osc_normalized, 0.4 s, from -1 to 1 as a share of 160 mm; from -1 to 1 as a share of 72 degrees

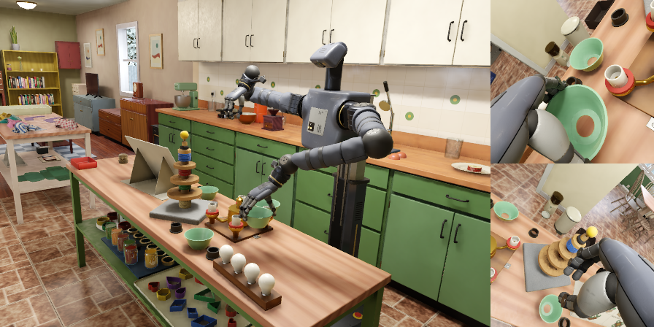R 429 -210 443, 0 0 -100, 98 21 0, 25, tips 15 27 125, 24 66 125, 6 67 125, -10 41 66, -22 39 59. L 523 229 138, 0 0 -100, -98 20 0, 96, tips 15 17 120, 21 -109 122, 4 -97 125, -12 -97 122, -28 -106 100. Base. Camera 1111 1329 663, -42 -87 -26, -90 43 3

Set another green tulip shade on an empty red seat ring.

[0.000, 0.000, 0.000, 0.000, 0.000, 0.000, 0.49, 0.000, 0.000, 0.000, 0.000, 0.000, 0.000, 0.000, 0.000, 0.000, 0.000, 0.000, 0.000, 0.000, 0.000, 0.000, 0.172, -0.427, 0.099, 0.001, 0.000, -0.020, -0.88, 0.000, 0.000, 0.000, 0.000, 0.000, 0.000, 0.000, 0.000, 0.000, 0.000, 0.000, 0.000, 0.000, 0.000, 0.000, 0.000, 0.000, 0.000]
